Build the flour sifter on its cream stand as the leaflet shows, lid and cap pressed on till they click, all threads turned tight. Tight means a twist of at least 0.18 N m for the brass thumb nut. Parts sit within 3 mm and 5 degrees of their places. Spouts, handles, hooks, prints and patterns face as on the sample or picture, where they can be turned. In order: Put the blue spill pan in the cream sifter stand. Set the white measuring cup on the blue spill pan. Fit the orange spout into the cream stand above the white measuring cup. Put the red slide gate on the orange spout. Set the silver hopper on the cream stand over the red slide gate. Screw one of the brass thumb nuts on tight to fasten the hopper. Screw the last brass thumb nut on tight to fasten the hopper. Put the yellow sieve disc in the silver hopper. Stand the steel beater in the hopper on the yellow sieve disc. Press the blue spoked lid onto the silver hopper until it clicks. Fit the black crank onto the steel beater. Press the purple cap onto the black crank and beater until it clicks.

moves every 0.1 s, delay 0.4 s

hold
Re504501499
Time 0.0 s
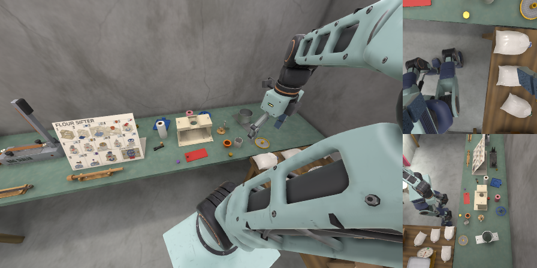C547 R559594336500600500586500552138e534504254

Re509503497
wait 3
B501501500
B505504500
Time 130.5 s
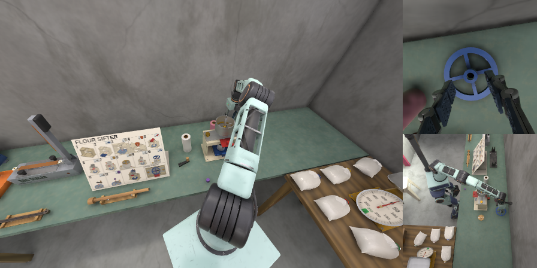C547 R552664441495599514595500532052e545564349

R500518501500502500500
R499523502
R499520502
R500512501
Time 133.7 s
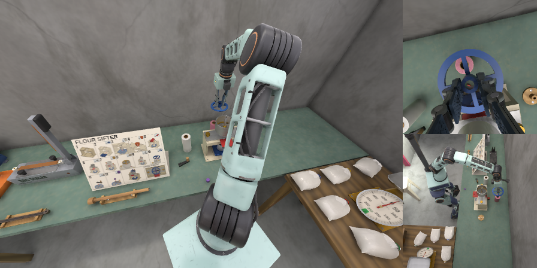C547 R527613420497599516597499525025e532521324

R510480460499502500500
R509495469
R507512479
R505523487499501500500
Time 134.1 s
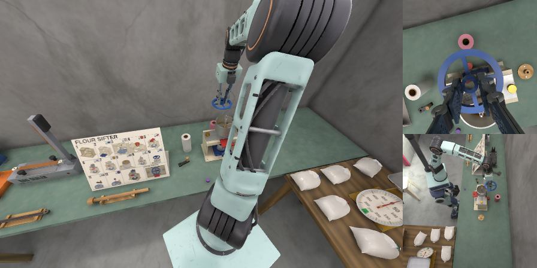C547 R528596400497599517597500523025e528508303

R503524493
R501517498
R500509499
R500503500
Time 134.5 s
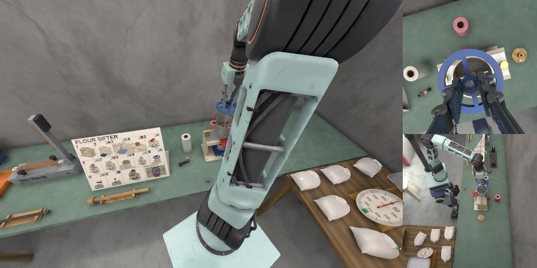C547 R531593386497599516598500521025e523503290

hold
hold
R500506501
R500512501e507502504
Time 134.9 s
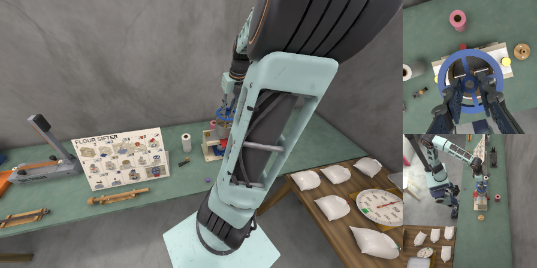C547 R532601384497599516598500520025e523504290

R500514501
R500512501
R499512500
R500512500
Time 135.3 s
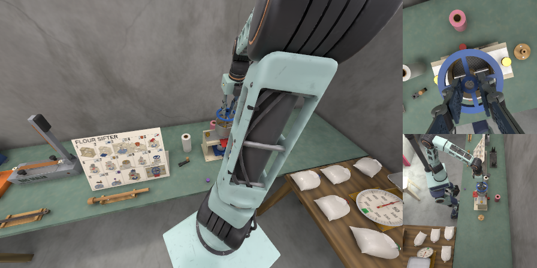C547 R532602384497599515598500520025e523504291

R500512499
R500511499
R499510499
R500509500
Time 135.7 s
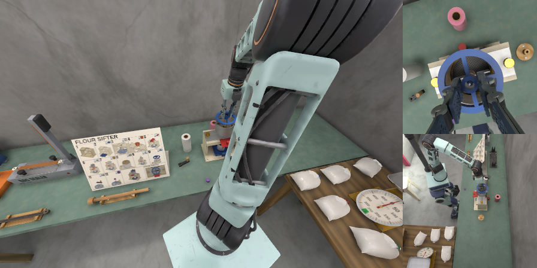C547 R532608385497599515598500520025e526505293

R500505500
hold
hold
R500503500500500500500
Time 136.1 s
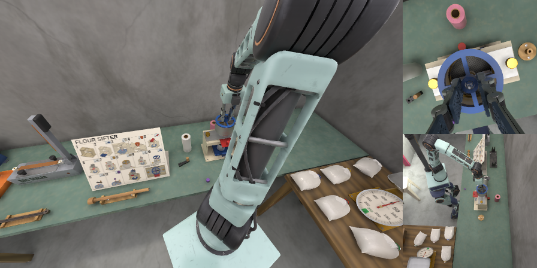C547 R532613384497599516598500520025e527505294

R500506500
R500509500
R500512500
R500514500
R501514500
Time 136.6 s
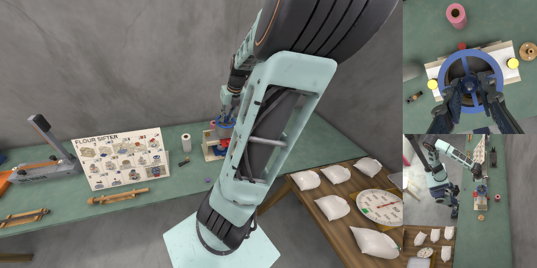C547 R532614384497599516598500520025e527505295

R501513500
hold
hold
R500509500
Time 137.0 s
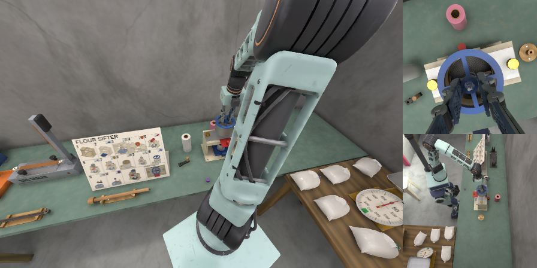C547 R532614385497599517598500520026e527505296

R500505500
R501502500
R501499500
R501498500
hold
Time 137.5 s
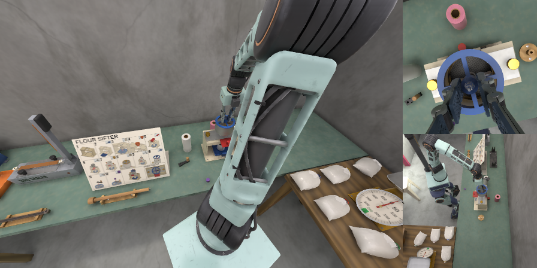C547 R532614385497599517598500520025e527505296

hold
R501499500
R501500500500500500513
hold
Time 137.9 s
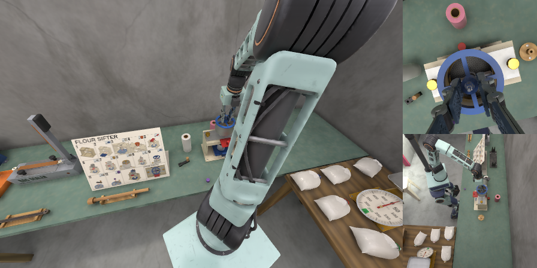C547 R532614384497599516598500520025e527505295

hold
hold
hold
hold
hold
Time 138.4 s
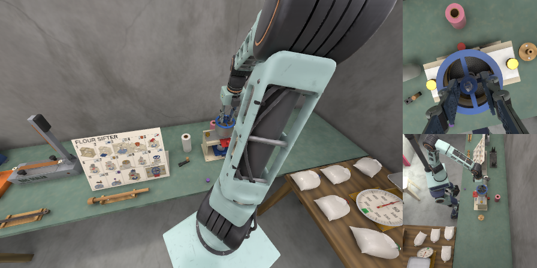C547 R532614384497599516598500520038e527505295

R499501500
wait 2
R498494500
R498487502
R497485511
R495490523
R492501539
R489510550500500500505
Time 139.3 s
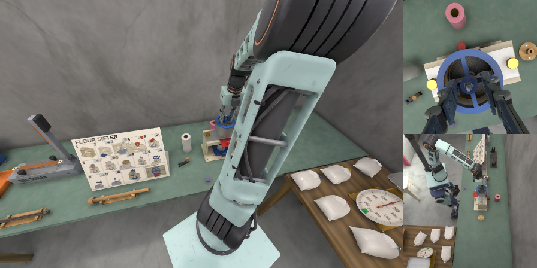C547 R532614384497599516598500520038e527505295

R484516552499500500500
R480518546498499499500
R475518526496498499500
R471518503495498499500
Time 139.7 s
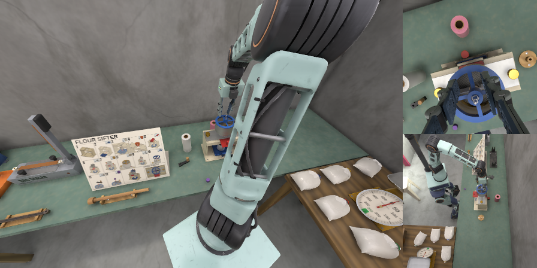C547 R530609394497599516598500520038e529508302

R467516478496499498500e490498500
R464516461496499498500e488488488
R462515452496498499500
R462515449495498499500
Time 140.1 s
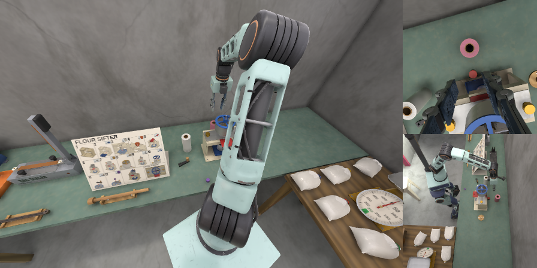C547 R521617412497599510598500522043e529519321

R463515448
R464516449
R464520450
R465526453
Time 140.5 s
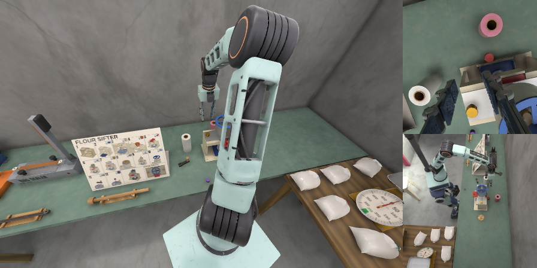C547 R506625398500600504597499524043e524516318

R471534461
R478541470
R485547479
R491548487e492519531
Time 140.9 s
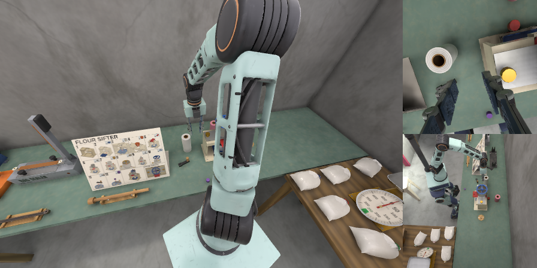C547 R489632376501600502597499525043e516510310

R496537494e495517525
R499523498e495511516
R500509500e497505507
Re499501502
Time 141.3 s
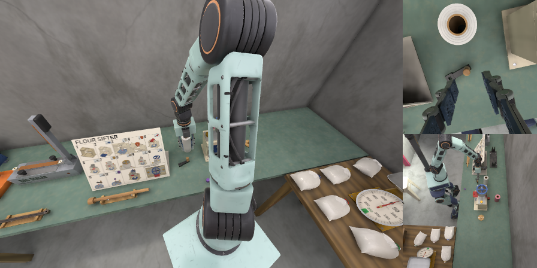C547 R479650362500600501597499525043e510512314

R501500500
hold
R500501500
R500505500
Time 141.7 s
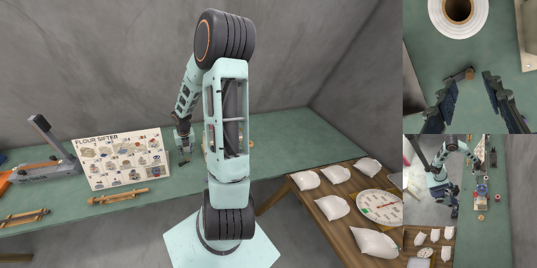C547 R478661360500600501597500525043e508518322

R500511500
R499520501
R499525501
R500522500
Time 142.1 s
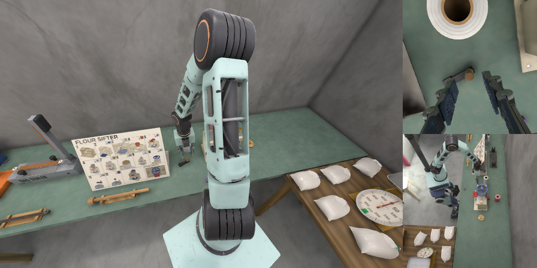C547 R478661360500600501597500525043e508518322

R500515500500500500500
R500507500
R500502500
hold
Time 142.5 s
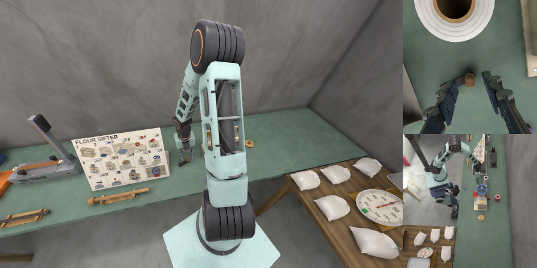C547 R478669361500600500597500525043e505522327

R500500500500500500463
hold
hold
hold
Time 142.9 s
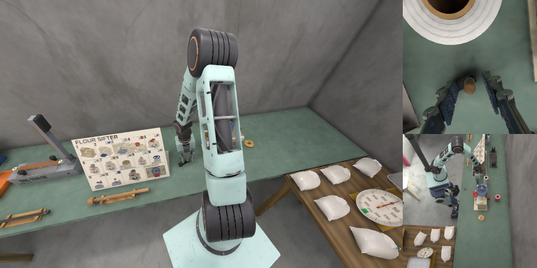C547 R478673360500600500597500525043e504525330

hold
hold
hold
hold
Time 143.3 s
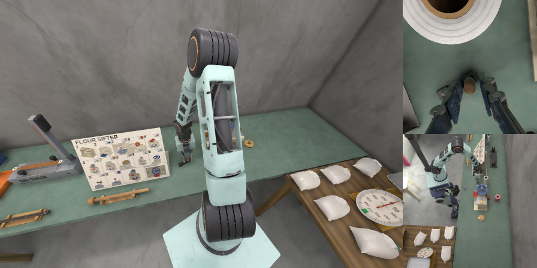C547 R478673361500600500597500525022e504525330

hold
hold
R500499500
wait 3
R500493500
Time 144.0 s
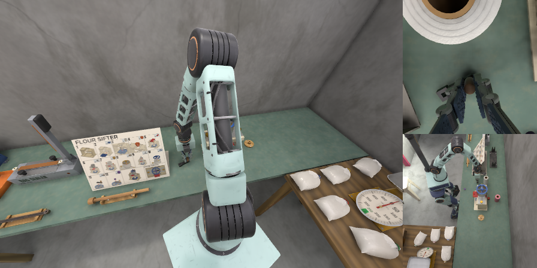C547 R478673361500600500597500525015e504525330

R500485500
R501471500500501500500
R502458501500502500500
R505447502499503500500
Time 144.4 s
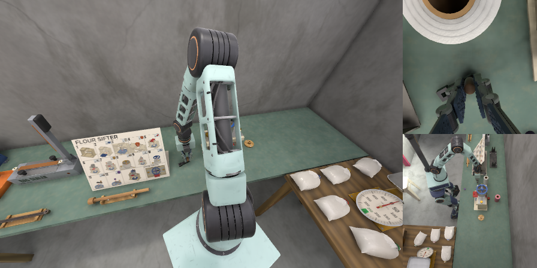C547 R478673360500600500597500525015e504525330

R509443505499504500500
R515442509499505500500
R520445511499505500500
R526447515499505500500
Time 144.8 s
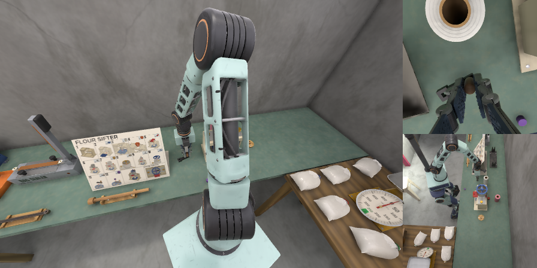C547 R478658361500600501597500523015e508517321

R530450518500505500500
R535453521500505500500
R538456522499504499500
R541460522499504499500
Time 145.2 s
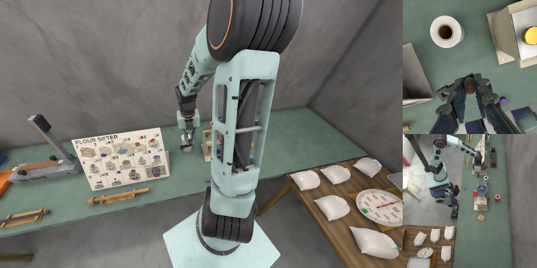C547 R486633365500600500599500516015e514508305

R544462522500505499500
R548464520500505500500e513502501
R551468518500505500500
R553472517500505499500
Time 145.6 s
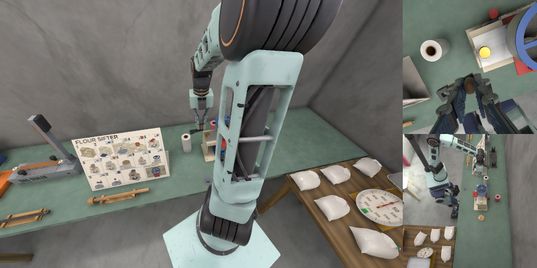C547 R501613373500600500600500510015e516505296

R553475516500505499500
R547483513500504500500
R540491511500503500500
R527504508500503499500
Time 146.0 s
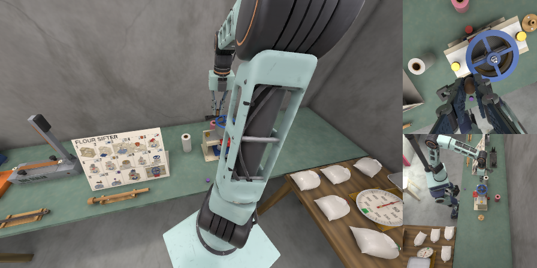C547 R522598381500600500600500502015e521505296

R518515505
R509518502500501499500
R503516500
R500510500
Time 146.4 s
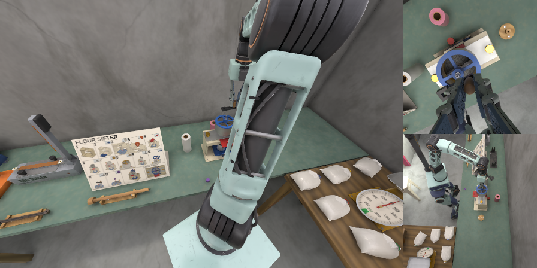C547 R541592387500600500600500497015e527507301

hold
hold
hold
R500503500
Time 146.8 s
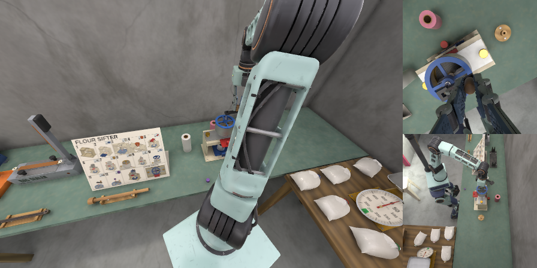C547 R544599387501600499600499495015e529509303

R499507500
R499509500
R500509501
R500508501
R500508500
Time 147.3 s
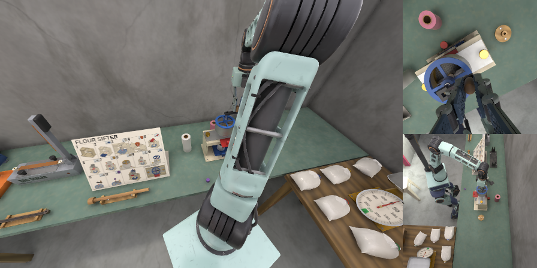C547 R544600388501600499600499495015e529509304

R500507500
R500507500
hold
hold
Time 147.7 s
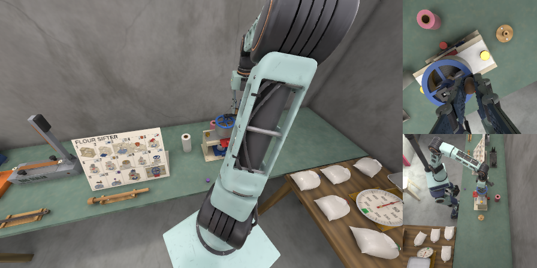C547 R544604388501600499600499495015e529509305

R500500500
R500500500
R500500500500500500513
hold
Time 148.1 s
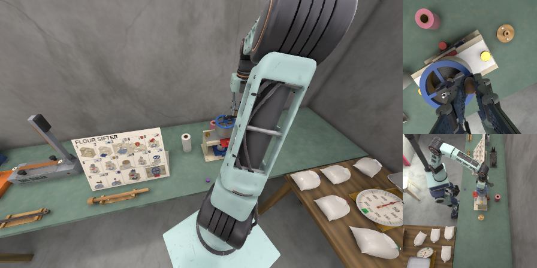C547 R544606388501600499600499495015e530510305

hold
hold
hold
hold
R500493500
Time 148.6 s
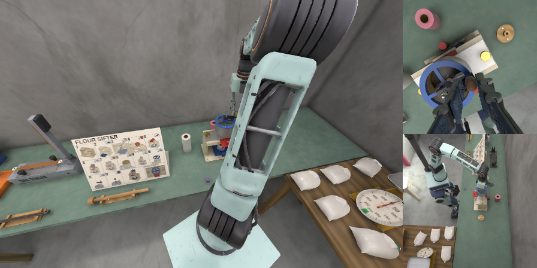C547 R544606388501600499600499495027e530510305

R499485500
R495475498
R489470496499500500500
R479476494498499500500
R470490491497499500500
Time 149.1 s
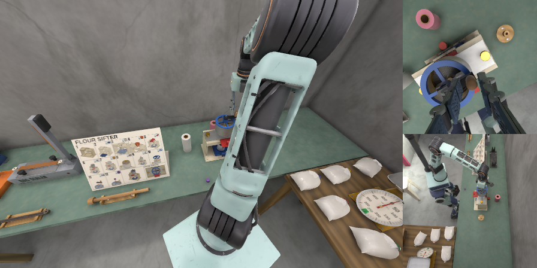C547 R544604388501600499600499495028e530510305

R461508487497499500500
R454521483498499500518e491496493
R453530480498499500500
R456533478498499501500
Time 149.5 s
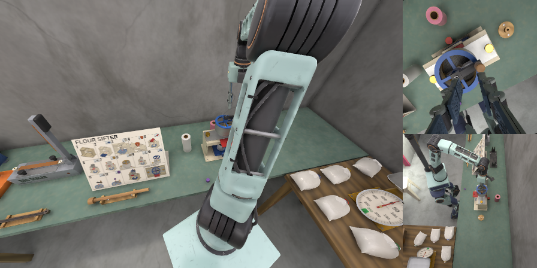C547 R537594386501600498600499496028e526508302

R460537473497499501500
R468540468497499501500
R479542463498499501500
R489542461498499501500
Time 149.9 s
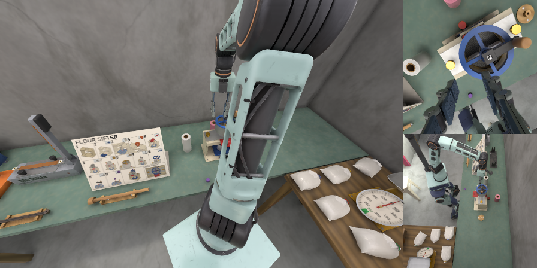C547 R518603378501600495600499497046e522506299

R496542458498498500500
R502541457498498500500
R505540456498499500500
R506541458498499501500
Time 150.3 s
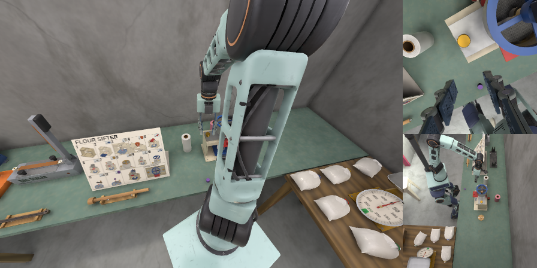C547 R506621364500600491600500499046e519505297

R505545462497499501500
R504548468
R502547476498499500500e508517538
R501542485e504520540
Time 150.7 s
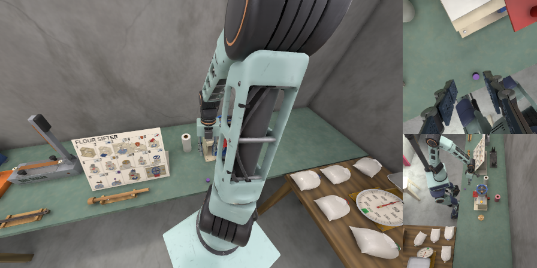C547 R507639345501599488600500501046e518504295

R501531493e499517531
R500520497e497511520
R500508499e498505509
R500502500e499501502
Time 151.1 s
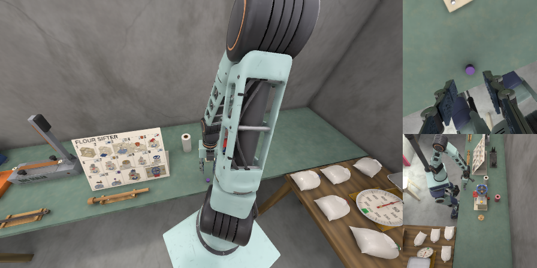C547 R508660332500599485600501502046e521509307

hold
hold
R500507499
R500515498
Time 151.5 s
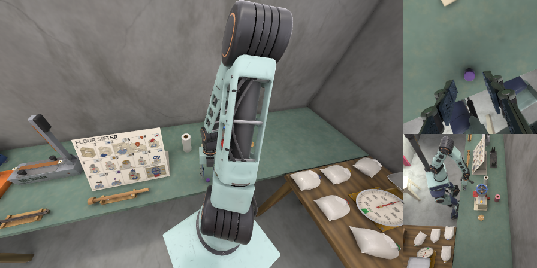C547 R508668331500599485600500502046e520515317

R500519498
R499517498
R500510499
R500504500
hold
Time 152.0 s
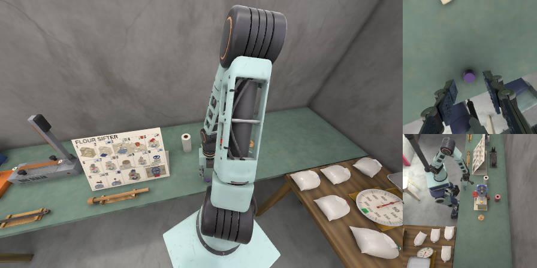C547 R508671330500599485600500502046e519517320

R500500500500500499462
hold
R500499500500500500500
hold
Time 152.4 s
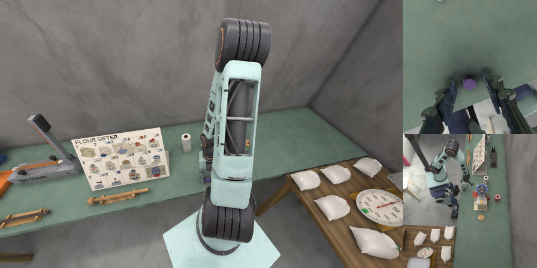C547 R508676330500599485600500502046e518520325

R500500500
hold
hold
hold
